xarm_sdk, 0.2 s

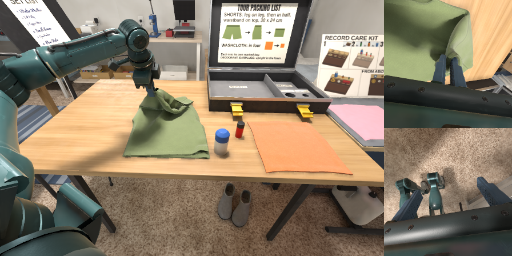R 335 -328 966, -1 1 -100, -1 -100 -1, 108. L 519 450 916, 33 17 -93, 82 43 37, 10. Base. Head 30 38. Camera 105 43 1188, 68 39 -62, 50 -87 0
right.set_servo_cartesian([334.9, -328.5, 965.9, -179.5, 0.4, -0.4])
right.set_gripper_position(836)
left.set_servo_cartesian([519.3, 450.5, 916.3, 158.1, -0.1, 117.4])
left.set_gripper_position(76)
base.move(0.0, 0.0, 0.0)
head.move(29.9, 38.0)

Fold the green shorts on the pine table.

right.set_servo_cartesian([334.8, -328.5, 966.0, -179.5, 0.3, -0.4])
left.set_servo_cartesian([533.5, 457.5, 916.6, 157.9, -0.1, 117.4])
left.set_gripper_position(41)
base.move(-13.1, -7.0, 0.1)
